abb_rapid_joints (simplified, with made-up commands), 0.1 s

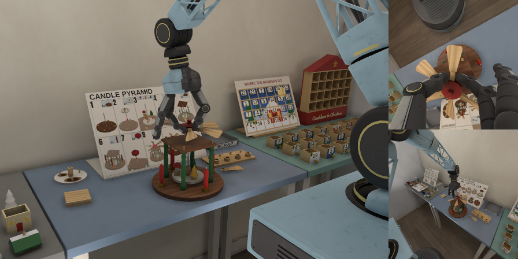R joints 3 30 10 102 -12 58 -47, 672 21 213, -15 -11 -98, 47 86 -17, 14, tips 0 -22 175, 30 98 175, 0 16 178, -30 95 176. Torso joints 454. Camera -199 604 534, 78 -54 -30, -56 -83 3
MoveAbsJ [2.8,29.6,9.7,102.4,-12.3,58.3,-47.4], v10, fine, tool0;
g_MoveTo 14.3;
Set_thumb [0.0,-21.7,175.5];
Set_index [30.3,98.1,175.3];
Set_middle [0.0,15.9,177.8];
Set_ring [-30.3,95.4,175.9];
Set_torso [454.4];

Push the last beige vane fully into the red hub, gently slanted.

g_MoveTo 19.8;
Set_thumb [0.0,-23.9,175.4];
Set_index [30.3,108.1,169.3];
Set_middle [0.0,19.9,177.8];
Set_ring [-30.3,105.9,169.9];
